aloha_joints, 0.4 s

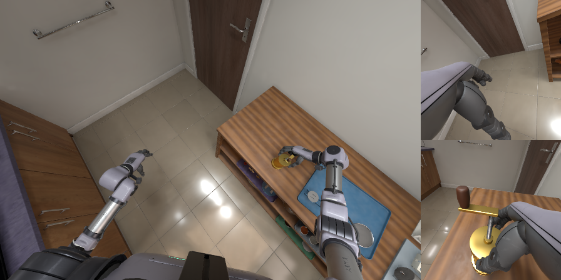R joints 18 32 66 74 -82 -43, 466 -383 103, -29 37 -88, 81 59 -2, 65, tips 15 6 125, 24 86 126, 5 86 125, -11 40 63, -27 38 57. L joints -35 34 121 13 -46 23, 315 384 117, 0 0 -100, -100 0 0, 96, tips 15 12 123, 26 -105 124, 5 -106 125, -16 -106 122, -40 -102 103. Torso joints 580. Base. Camera 215 9 888, 36 6 -93, 16 -99 0
[-0.619, 0.586, 2.104, 0.235, -0.803, 0.401, 1.00, 0.015, 0.012, 0.123, 0.026, -0.105, 0.124, 0.005, -0.106, 0.125, -0.016, -0.106, 0.122, -0.040, -0.102, 0.103, 0.319, 0.554, 1.145, 1.300, -1.431, -0.755, 0.68, 0.015, 0.006, 0.125, 0.024, 0.086, 0.126, 0.005, 0.086, 0.125, -0.011, 0.040, 0.063, -0.027, 0.038, 0.057, 0.580, 0.000, 0.000, 0.000]

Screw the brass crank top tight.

[-0.621, 0.587, 2.104, 0.232, -0.802, 0.403, 1.00, 0.015, 0.012, 0.123, 0.026, -0.105, 0.124, 0.005, -0.106, 0.125, -0.016, -0.106, 0.122, -0.040, -0.102, 0.103, -0.121, 0.566, 1.641, 0.923, -0.799, 0.210, 0.52, 0.016, 0.036, 0.122, 0.023, 0.068, 0.124, 0.005, 0.070, 0.122, -0.011, 0.041, 0.058, -0.027, 0.038, 0.054, 0.580, 0.000, 0.000, 0.000]
